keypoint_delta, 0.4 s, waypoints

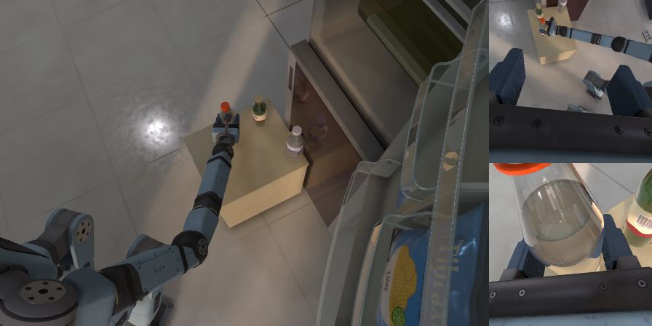R -156 1189 642, 6 30 95, 100 0 -7, 61. L -570 368 525, 76 65 0, 7 -8 -99, 94. Camera 1732, -7 93 36, 100 8 0

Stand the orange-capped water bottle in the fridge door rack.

R504353488521501501500501495 L500500500
